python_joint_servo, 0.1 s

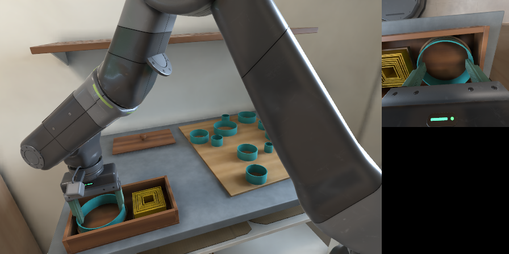R joints -58 45 79 0 57 58, 399 427 33, 0 0 -100, -1 100 0, 85. Torso joints 437. Base. Camera -43 304 437, 88 -23 -42, -28 -96 -5
arm.servo_j([-1.018, 0.782, 1.372, 0.001, 0.989, 1.005])
arm.gripper.move(0.085)
torso.move(0.437)
base.move(0.000, 0.000, 0.000)

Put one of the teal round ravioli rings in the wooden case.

arm.servo_j([-1.018, 0.788, 1.375, 0.001, 0.979, 1.006])
arm.gripper.move(0.088)
